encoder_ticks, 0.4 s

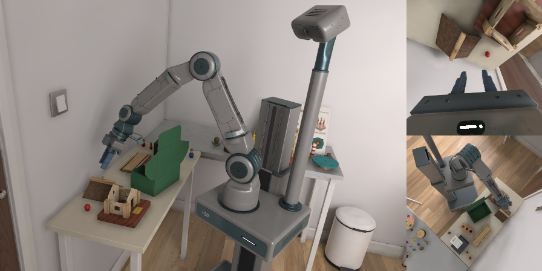R joints 73 24 12 111 30 25 -64, 364 -455 167, 43 -19 -88, 41 91 1, 36. Torso joints 484. Base. Camera 953 546 758, -71 -60 -37, -67 74 9
2884,2326,2190,3316,2388,2336,1325,36,484,0,0,2048

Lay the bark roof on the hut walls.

2698,2384,1982,3305,2374,2213,1657,36,484,0,0,2048
